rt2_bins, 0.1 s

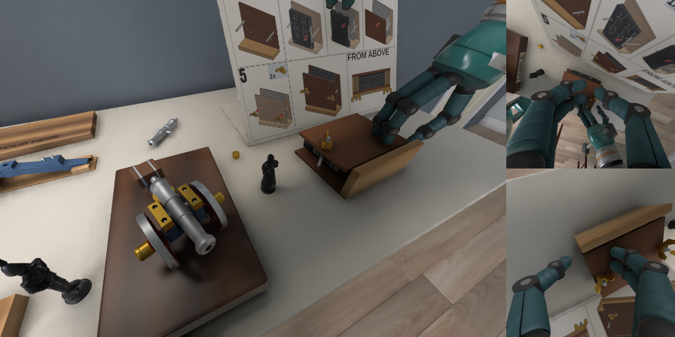R 491 -151 53, -12 27 -95, -41 86 30, 56, tips 0 -37 145, 12 37 147, -12 37 147. L 548 -12 220, 1 1 -100, 88 -47 1, 11, tips 0 14 145, 12 -14 146, -12 -14 146. Base. Head 15 45. Camera 185 21 225, 68 18 -71, 26 -97 0

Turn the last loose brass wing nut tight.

0 128 128 128 128 128 128 172 128 128 128 128 128 128 128 128 128 126 127 127 127 128 161 229 128 128 128 128 128 128 128 128 128 128 128 128 128 128
